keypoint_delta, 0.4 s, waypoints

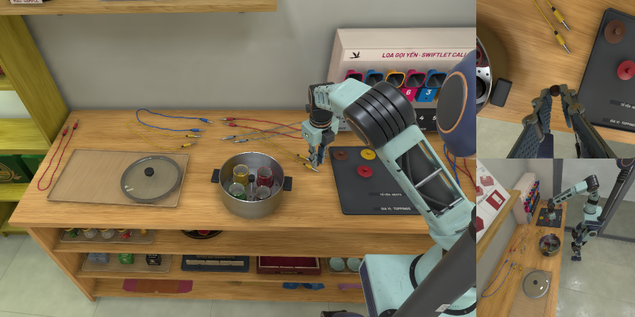R 239 852 780, 10 99 6, 87 -11 49, 16. Base. Camera 1006, -2 73 68, 100 3 0

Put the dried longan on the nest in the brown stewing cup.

R367505452486498491478505487
